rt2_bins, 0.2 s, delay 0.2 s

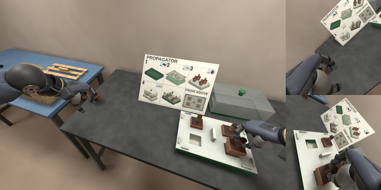R 418 -323 141, 3 -1 -100, 85 53 2, 12, tips 16 32 124, 24 58 125, 7 62 125, -10 43 56, -22 42 51. L 420 300 224, 0 0 -100, -96 26 0, 40, tips 15 -19 124, 24 -74 126, 7 -75 125, -10 -40 66, -21 -39 60. Base. Head 11 43. Camera 131 15 598, 71 13 -69, 18 -98 0

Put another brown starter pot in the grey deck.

0 128 128 120 128 128 128 255 128 128 128 128 128 128 128 128 128 128 128 128 128 128 128 128 128 128 128 128 128 147 128 128 128 128 128 128 128 128 128 128 128 128 128 128 128 128 128 128 128 128
